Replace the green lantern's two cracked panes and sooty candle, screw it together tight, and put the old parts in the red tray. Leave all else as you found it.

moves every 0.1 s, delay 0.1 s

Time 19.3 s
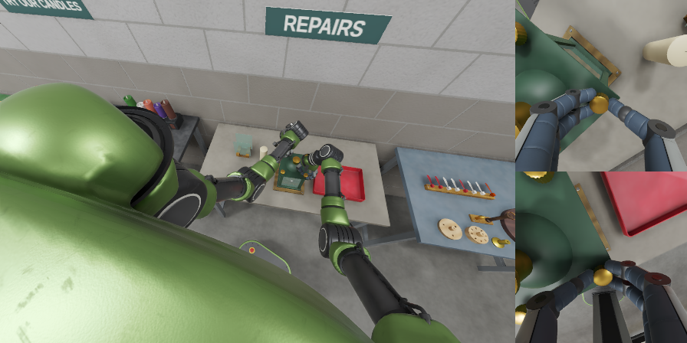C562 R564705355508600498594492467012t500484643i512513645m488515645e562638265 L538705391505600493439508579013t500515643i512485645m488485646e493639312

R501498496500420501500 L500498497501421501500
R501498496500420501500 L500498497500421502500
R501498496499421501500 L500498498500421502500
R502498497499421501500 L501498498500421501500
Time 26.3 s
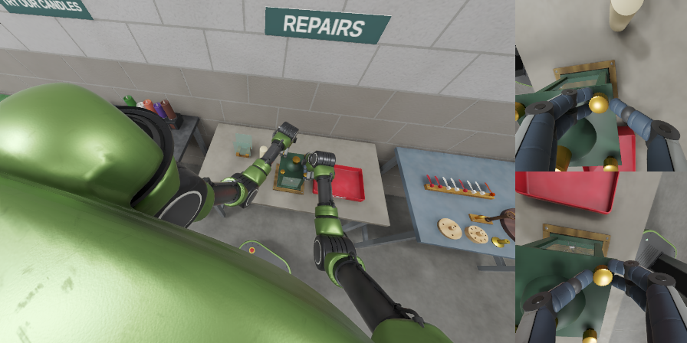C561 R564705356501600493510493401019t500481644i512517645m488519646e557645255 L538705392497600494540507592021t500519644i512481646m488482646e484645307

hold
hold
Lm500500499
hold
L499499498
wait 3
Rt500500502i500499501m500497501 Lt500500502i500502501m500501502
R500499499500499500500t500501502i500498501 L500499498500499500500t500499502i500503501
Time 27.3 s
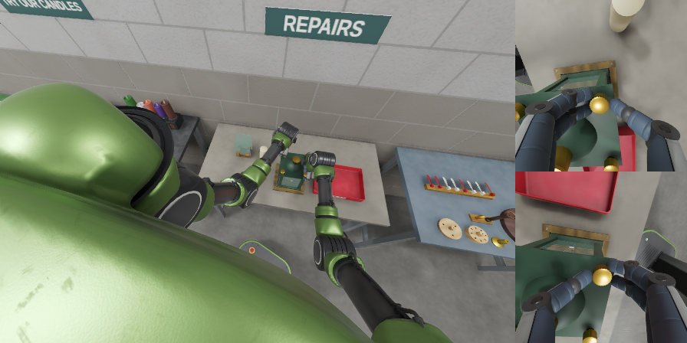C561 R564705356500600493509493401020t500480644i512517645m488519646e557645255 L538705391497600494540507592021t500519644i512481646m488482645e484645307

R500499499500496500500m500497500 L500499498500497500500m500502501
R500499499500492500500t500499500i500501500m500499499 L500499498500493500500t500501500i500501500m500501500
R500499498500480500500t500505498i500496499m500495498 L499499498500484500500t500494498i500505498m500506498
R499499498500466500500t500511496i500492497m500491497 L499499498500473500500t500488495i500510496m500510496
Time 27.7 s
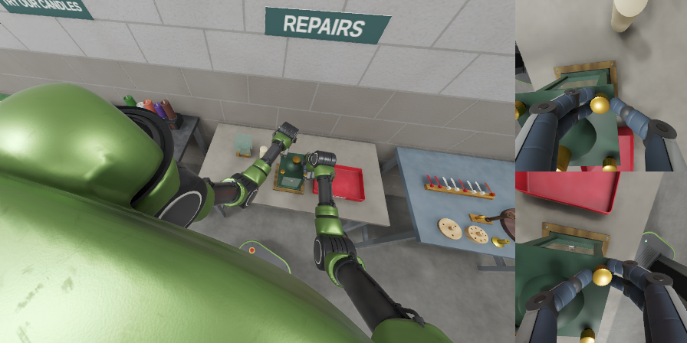C561 R564705356501600493514493401019t500480645i512516646m488517646e557645256 L538705391498600494536507593019t500519645i512483647m488483647e484645307

R499499498500448500500 L499499498500456500500t500484494i500512496m500512496
R499499498500435500500 L499499498500441500500
R499499498501426501500 L499499498500429501500
R499499497501422501500t500511496i500494498m500492498 L498499498501423501500
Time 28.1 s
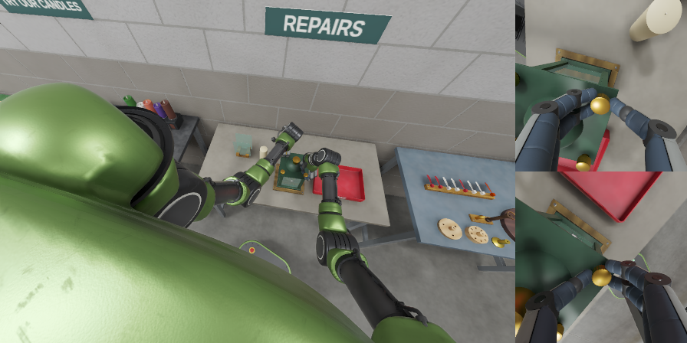C562 R564705355505600493561492421015t500482645i512514645m488514646e559643258 L538705391501600492492508599014t500517644i512486646m488486646e486644307

R499499497501420501500t500513495i500492497m500491497 L498499498501421501500
R499499497500420501500t500515494i500491497m500490496 L499499498501420501500
R500499497500420501500 L499499498501420501500
R500499496499420501500 L499498498500420501500
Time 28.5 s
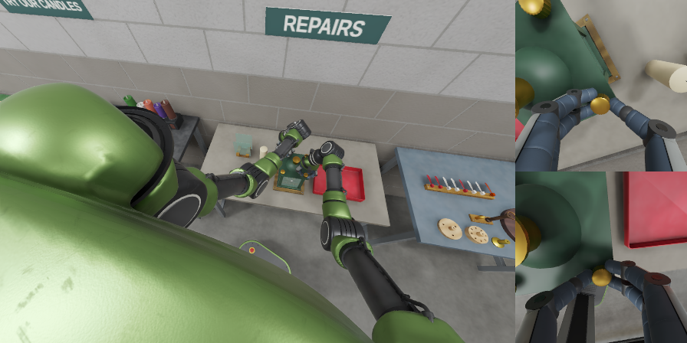C561 R564705355508600500599492491014t500482644i512513645m488514646e562637267 L538705391507600495422508562014t500517644i512486646m488485646e494638314

R501499496499420501500i500492497 L499498498500420501500
R501498496499420501500 L499498498500420501500
R502498496499420500500 L499499498499420501500
R502498496499420500500 L500499498499420501500
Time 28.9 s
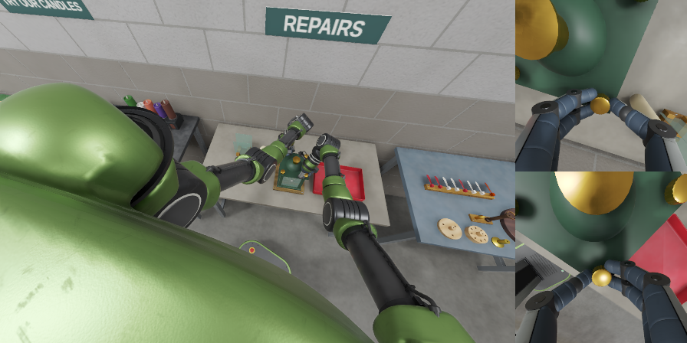C561 R564705355505600506574492567014t500482644i512513645m488514646e563626279 L538705391508600502402508484014t500517644i512486646m488485646e500628324

R502498497499419499500 L500498498499420501500
R503498497499419499500 L500498498499420501500
R503498498499419498500 L500498498499420500500
R503499498499420498500 L500499498500419500500
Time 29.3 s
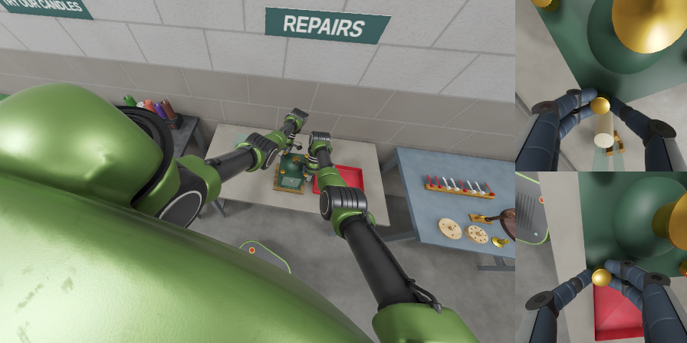C561 R564705355498600509499491600014t500482644i512513645m488514646e559619286 L538705391504600507445508417014t500517644i512486646m488485646e501620332

R503498498500420498500 L500499498500419499500
R503498499500420498500 L500499498500419499500
R503498499500419498500 L500499499500419498500
R502498500501419497500 L500499499500419498500
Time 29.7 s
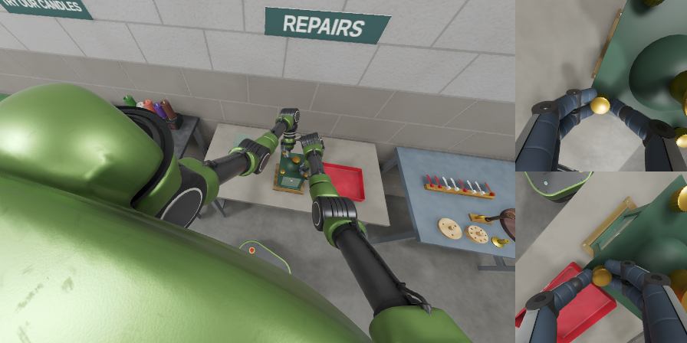C561 R564705355492600505426491567014t500483644i512513645m488514646e554625281 L538705391497600508525508403014t500517644i512486646m488485646e495625331

R502499500501419497500 L500499499500419498500
R501499500502419498500 L500499499500419498500
R501498500501420498500 L500499499500419498500
R501498500502420498500 L500499500501419498500
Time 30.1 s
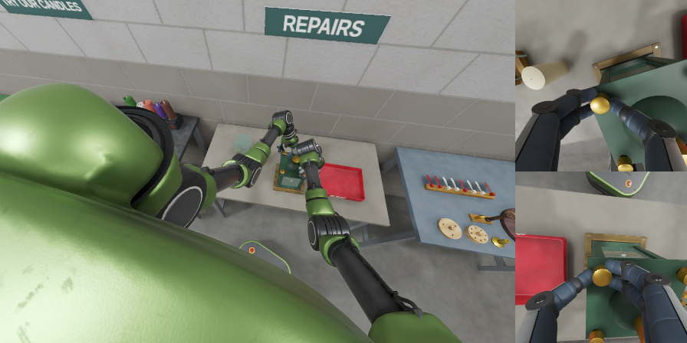C561 R564705355491600499401491489014t500483644i512513646m488514646e552636269 L538705391492600503588509454014t500517644i512486646m488485646e487635322

R500498500502420499500 L499499499501419499500
R500498500502422499500 L499499499502421499500
R500498500502433499500 L499498499502428498500
R499498500502447499500 L500498499503438498500
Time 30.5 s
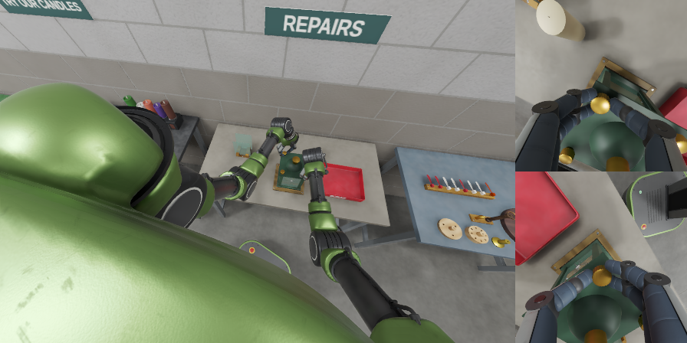C562 R564705355495600493441491420014t500483644i512513646m488514646e553643258 L538705391491600496594509534014t500517644i512486646m488486646e483642312

R500498499502466499500 L500498499503458498500
Rt500508497i500495498m500492497 L500498499502476499500
Rt500509497i500494498
Rt500511496i500493497m500490496
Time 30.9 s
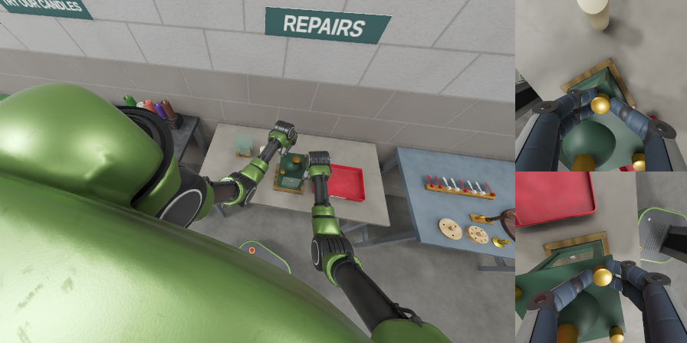C562 R564705355498600493474493404014t500483644i512514646m488515646e555645255 L538704391495600494570508571014t500517645i512486646m488486646e483645308

Rt500512495i500491497m500489496
Rt500513495
Rt500510497i500493498m500491497 Lt500489496i500507497m500507497
R500498499500502500500t500503499i500498499m500497499 L500499498501503500500t500496499i500502499m500503499
R500498498500506500500t500499500i500501500m500501500 L500498498501508500500t500501500i500499500m500499500
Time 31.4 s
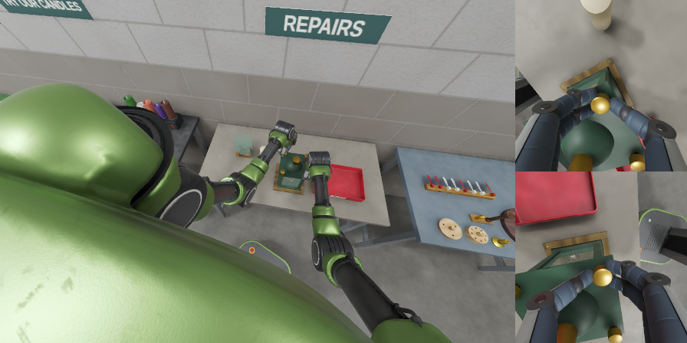C562 R564705355498600493475493403014t500483644i512514646m488515646e555645255 L538704391495600494568508573014t500517645i512486646m488486646e483645307

R500498498500515500500t500498500i500502500m500502500 L500498498501520500500t500502500i500498500m500498500
R500498498500526500500t500497500i500503500m500503500 L501497498501535500500t500503500i500497500m500496500
R500498498500544500500t500497500i500503500m500503500 L501497498501552500500t500503500i500496500m500496500
R501497498500560500500 L501497499501565500500i500497500
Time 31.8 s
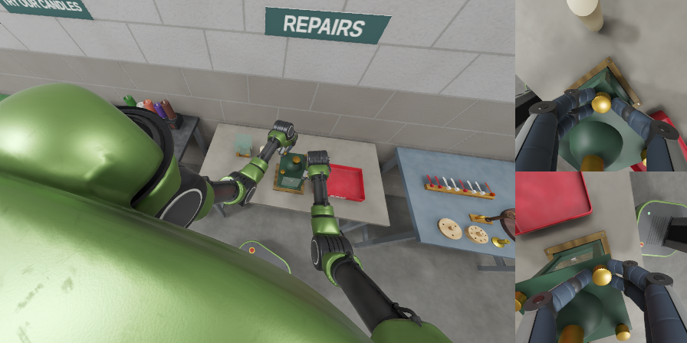C561 R564704355497600493460493409020t500480645i512516646m488518646e555644256 L538704391494600495582508556021t500521645i512483646m488483646e483645308

R501497498500571500500 L500496499500574499500
R501497499500577499500 L501496500500578499500i500497500m500497500
R501496499500579499500i500503500m500502500 L501496499500579498500i500497500
R501496499500580499500 L501496499500580498500
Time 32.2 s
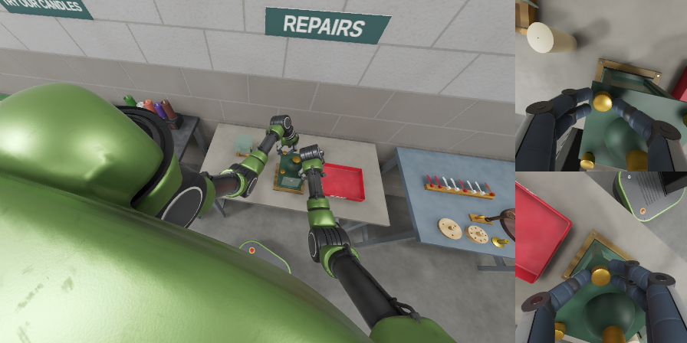C561 R564704355492600496410491457024t500478645i512518646m488519646e553641261 L538704391491600501599509485025t500523645i512480646m488480646e484641315

R502496498500580499500t500499500i500503500m500502500 L501496498499580499500
R502497498500580499500 L500496497499580499500i500499500
R501497497499580499500t500499501i500502501 L500496496499580500500t500501500m500499500
R501497497499580499500 L500497496499580500500
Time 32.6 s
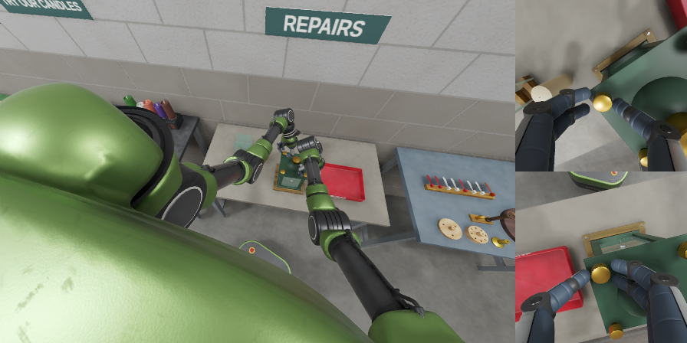C562 R564703355492600504408491538027t500477645i512521646m488521646e552633272 L538703391496600507555509417027t500523645i512478646m488478646e489633325

R501497496498580499500m500501500 L500497496498580500500
R500498496498580499500 L500497497498580501500
R500498496498580500500 L499497497498580501500
R500498496499580500500 L499497497499580501500
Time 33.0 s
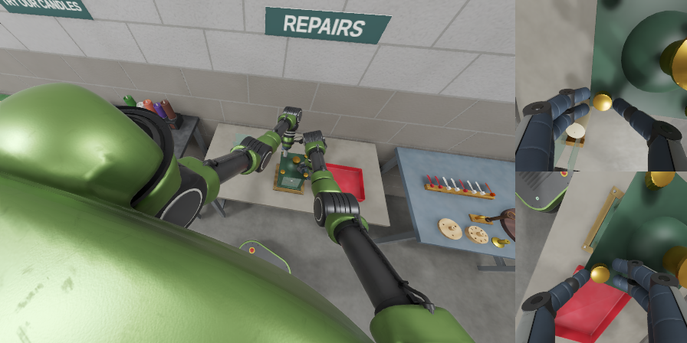C562 R564703355497600508467492594028t500477646i512523647m488522646e555623283 L538703391502600508476508403029t500524645i512478646m488478646e496624331

R500497496499581500500 L499498496499580501500
R500497496499581501500 L499498497500580501500
R499498497499580501500 L499498497500581501500
R499498497499580501500 L498498498500581502500
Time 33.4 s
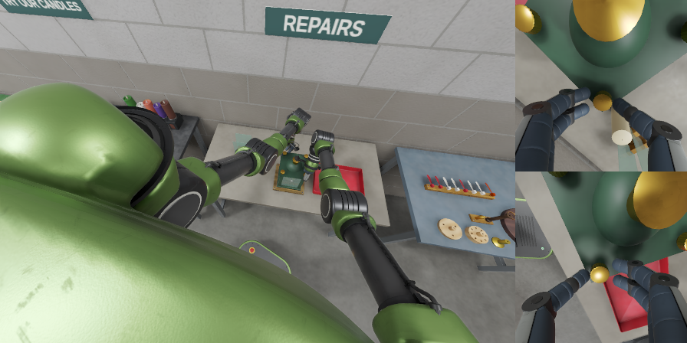C562 R564703355504600507548492588029t500477646i512523647m488522646e560621284 L538703391507600504412508453029t500524645i512478646m488478646e500623329

R499499498500580501500 L498499498500581502500
R499500498500580501500 L498499499500580502500
R499501498500580502500 L498500499501580501500
R499501498500580502500 L499500499501580501500
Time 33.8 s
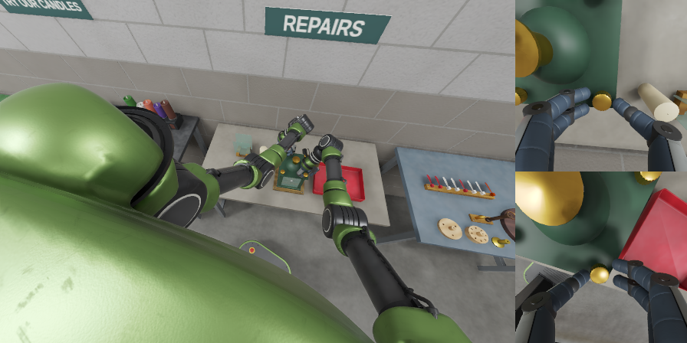C562 R564703355508600502597491524029t500477646i512523647m488522646e563630275 L538703391508600497406508534029t500524645i512478646m488478646e498632320

R498501498500580502500 L499501499501580501500
R499501498501580501500 L499501499501580501500
R499501499501580501500 L499501499501580500500
R499501500501579501500 L499501500502578500500
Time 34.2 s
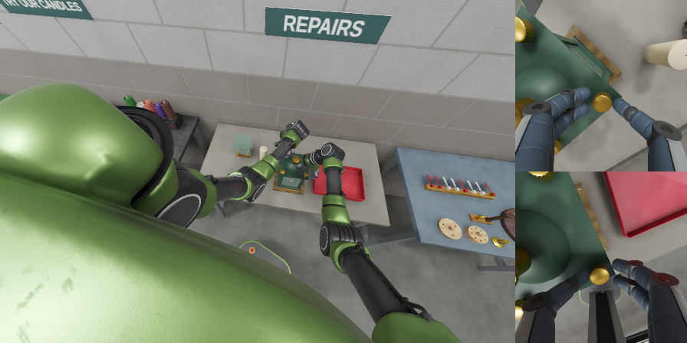C561 R564704355507600495583492444029t500477646i512523647m488522646e561639264 L538704391503600492463509592029t500524645i512478646m488478646e491641311

R499501500502572501500 L500501501502567499500
R499500501502561501500 L500500501503553499500
R499500501502542500500 L500500501502534499500
hold
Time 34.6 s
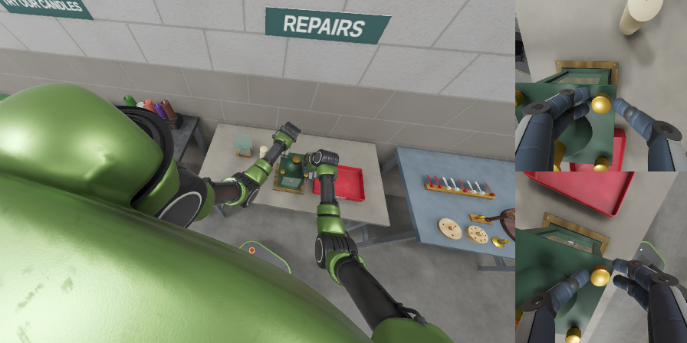C561 R564705355501600493524492403029t500477646i512523647m488522646e558644256 L538704391498600493530508595029t500524645i512478646m488478646e485645307

hold
hold
hold
hold
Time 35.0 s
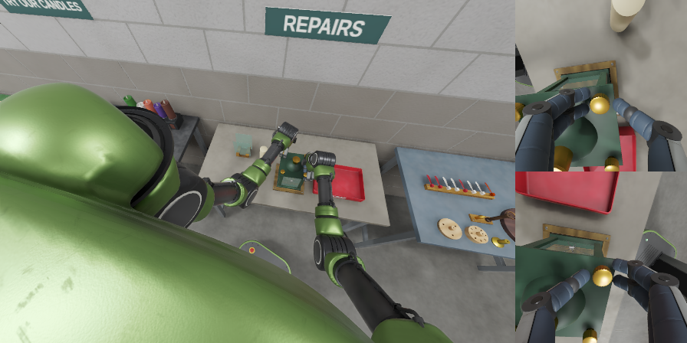C561 R564705356501600493510493401029t500477646i512523647m488522646e557645255 L538705391497600494540507591029t500524645i512478646m488478646e484645307

Rt500505500i500495500m500496501 Lt500497500i500504500m500503500
R500499498500499500500t500506500i500494500 L500499498500499500500t500496500m500504500
R500499499500497500500t500506500i500494500m500495500 L500499498500496500500i500504500
R500499499500492500500t500502499i500498499m500498499 L500499499500492500500t500496500i500504500m500504500
R500499498500480500500t500506497i500496498m500495498 L500499499500484500500t500501500i500499500m500499500
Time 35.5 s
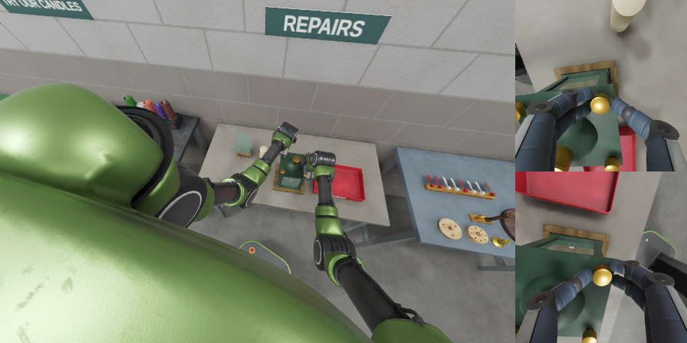C561 R564705356501600493511493401020t500481646i512518647m488519647e557645255 L538705391498600494539507592022t500520645i512481646m488481646e484645307

R499499498500465500500t500512495i500492497m500492497 L499499499500474500500t500496499i500502499m500502499
R499499498500448500500t500516493i500489496m500489496 L499499498500457501500t500490497i500507498m500507498
R499499497500435500500 L498499498500441501500t500484494i500512496m500512496
R499499497500426501500 L499499498500429501500
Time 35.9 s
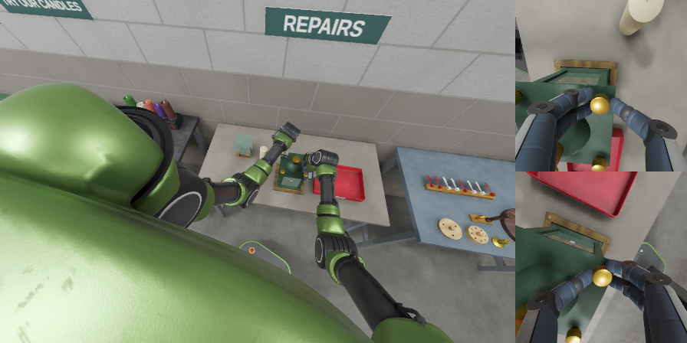C562 R564705355503600493538492408015t500483645i512514645m488515646e558644257 L538705391499600493517507598017t500518645i512484646m488483646e485645307

R499498496501422501500t500515494 L499498498501423501500t500485494
R499498496501420502500 L499498498501420501500i500509497
R500498496500420502500 L499498497501420501500t500486495m500510497
R500498496500419501500 L499498497501420501500
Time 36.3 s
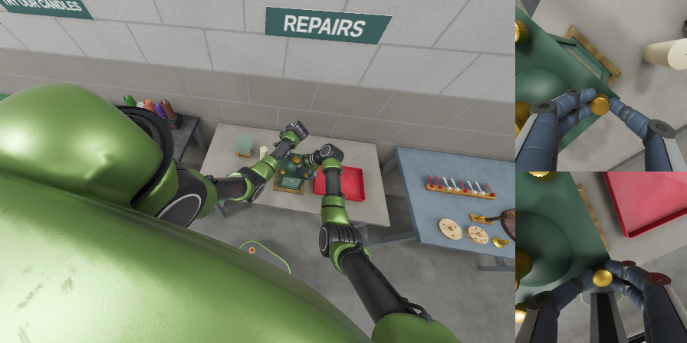C562 R564705355508600497592492461014t500483644i512513645m488515645e562639264 L538705391505600493445509583014t500517644i512486645m488485645e492640311

R501498496499419501500 L499498497501420501500
R501498496499419501500 L499498497500420502500
R502498496499420501500 L500498497500420501500
R502498496499420501500 L500498497499420501500
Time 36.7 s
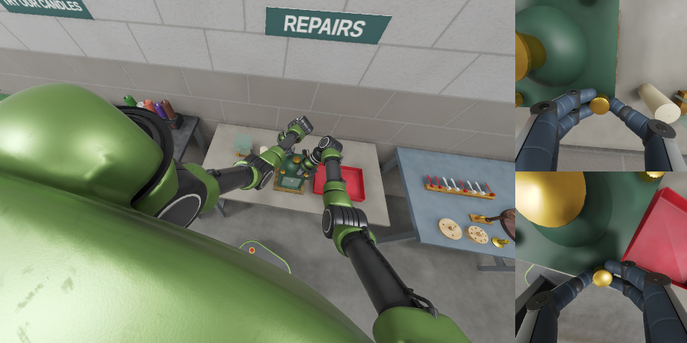C561 R564705355507600504590492542014t500483644i512513645m488515645e563629277 L538705391508600500402508515014t500516644i512485645m488485646e499631321

R503498496499420500500 L500498497499420501500
R503498497499419500500 L500498497499419500500
R503498497499419499500 L501498498499419500500
R503498498499419499500 L501498498499419500500
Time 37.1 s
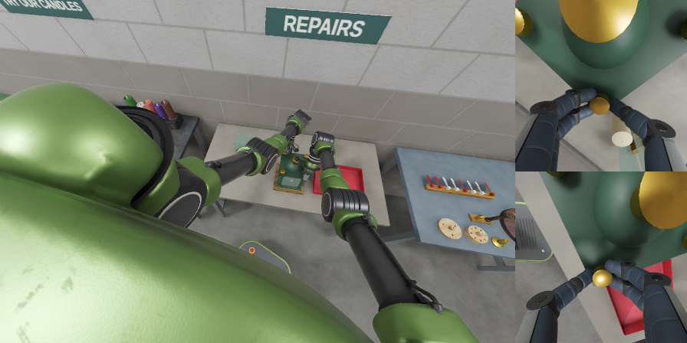C561 R564705355502600508530492595014t500483644i512513645m488515645e560619286 L538705391506600506422508438014t500517644i512485645m488485646e502622331

R503498498499419498500 L501498498499420499500
R503498499500419498500 L501498499499420499500
R503498499500419498500 L501498499499419498500
R502498500500420498500 L501498499499419498500
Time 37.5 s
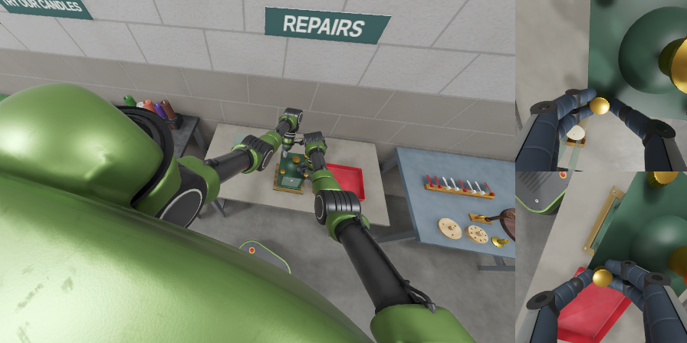C561 R564705355495600507450491586014t500483644i512513645m488515645e555623283 L538705391499600509494508401014t500517644i512485646m488485646e496623332

R502498500500420498500 L501498499500419498500
R501498500501419498500 L501498500500419498500
R501498500501419498500 L501498500500419498500
R500498500501419498500 L500498500501419498500
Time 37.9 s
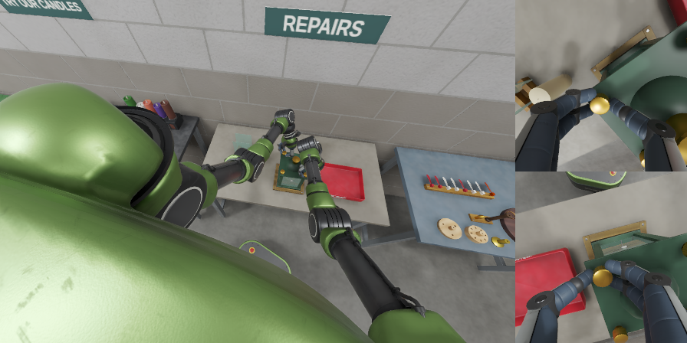C561 R564705355491600501403491521014t500484644i512513645m488515645e552633272 L538705391493600506569509429014t500517644i512486646m488485646e489633325

R500498500502419498500 L500498500501419498500
R499498500502419499500 L499498500502419498500
R499498500502421499500 L499498500502421498500
R499498500502432499500 L499498500502428498500
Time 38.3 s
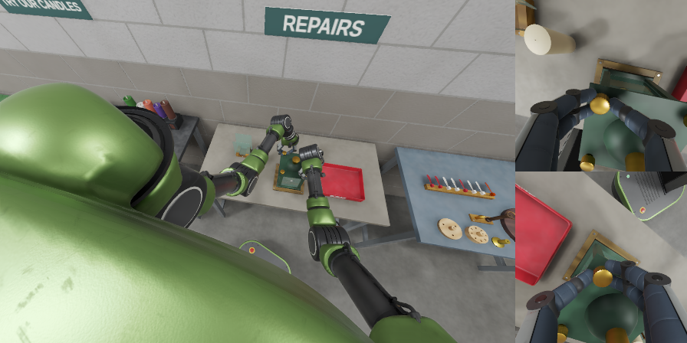C562 R564705355493600495419491442014t500483644i512513645m488515645e553641261 L538705391491600499599510504014t500517645i512486646m488485646e483641314

R499498500503446499500 L499498500502438498500
R499498499503466499500 L500498499502457498500
R499498499502481500500
hold
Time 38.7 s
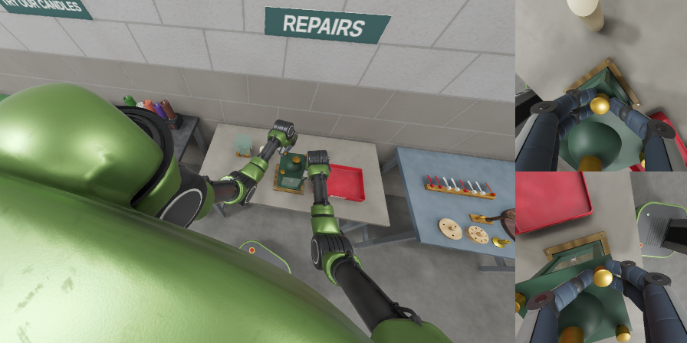C562 R564705355498600493469492405014t500484644i512513645m488515645e555644255 L538704391494600494575508566014t500517645i512486646m488485646e482645308

hold
hold
L500498499501500500500
Rt500511496i500494498m500492497 Lt500489496i500507498m500507498
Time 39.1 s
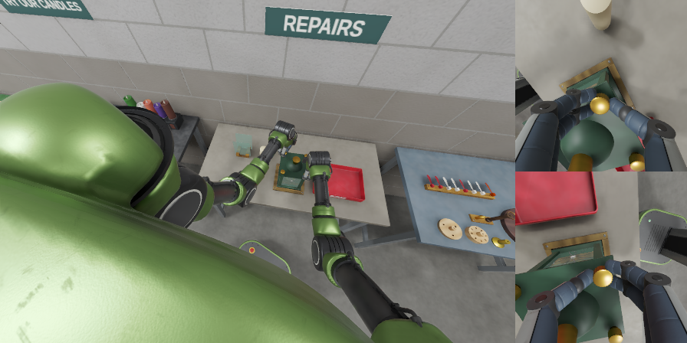C562 R564705355498600493476493403014t500484644i512513645m488515646e555645255 L538704391495600494568507573014t500517645i512486646m488485646e483645307

R499498498500503500500t500504499i500498499m500497499 L500498498501503500500t500496499i500502499m500502499
R499498498500507500500t500499500i500501500m500501500 L500498498501508500500t500501500i500499500m500499500
R499498498500516500500t500498500i500502500m500502500 L500498498500520500500t500502500i500498500m500498500
R500497498500526500500t500497500i500503500m500503500 L500497498500535500500t500503500i500497500m500497500
R500497498500544500500i500503500m500503500 L500497498500552500500t500503500i500497500m500497500
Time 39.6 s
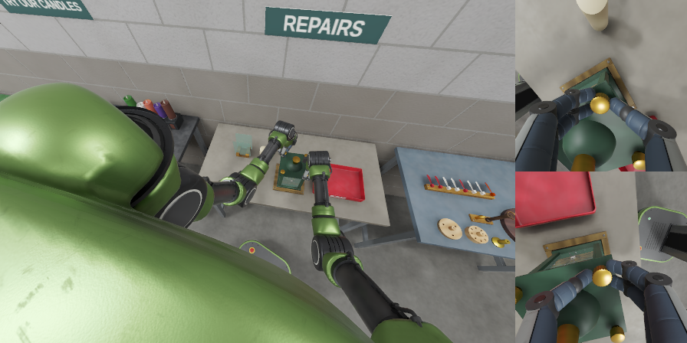C561 R564704355498600493470493405018t500481645i512515646m488517646e555644256 L538704391495600495573507568018t500519645i512484646m488484646e483645308

R501497498500559500500 L500497498500565500500m500497500
R501497498500571500500t500499499 L500496498500574499500
R501497498500577499500t500500499 L501496499500578499500
R501496499500579499500 L501496499500579498500
